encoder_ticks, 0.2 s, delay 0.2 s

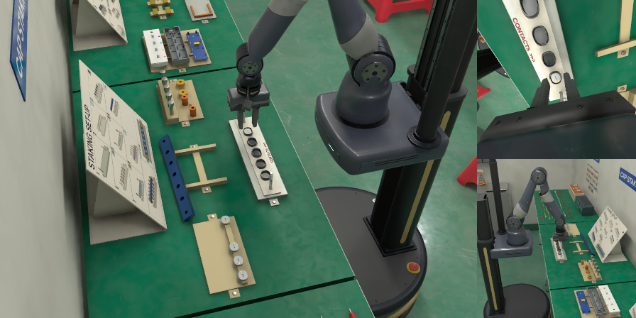R joints 13 35 116 0 28 -102, 373 -73 866, 1 -1 -100, 100 -1 1, 30. Torso joints 526. Base. Camera 698 1082 1925, -18 -68 -71, -97 25 0
2196,2441,3373,2044,2370,888,30,526,0,0,2048

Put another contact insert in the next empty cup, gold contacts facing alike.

2031,2434,3307,2042,2445,1054,30,526,0,0,2048
